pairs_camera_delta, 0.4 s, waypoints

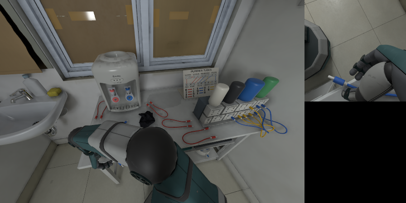R -215 316 548, 63 36 69, -56 82 8, 30, tips 15 24 124, 21 69 125, 4 70 125. Base. Camera 1397, 0 -75 -66

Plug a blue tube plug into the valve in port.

position x=+20 y=+25 z=+22 rotation rx=-0.5 ry=+1.7 rz=-0.4 grip=+1 thumb thumb_x=+0 thumb_y=+0 thumb_z=+0 index index_x=+0 index_y=-1 index_z=+0 middle middle_x=+0 middle_y=+0 middle_z=+0 | base forward=+0 left=+0 turn_left=+0.0
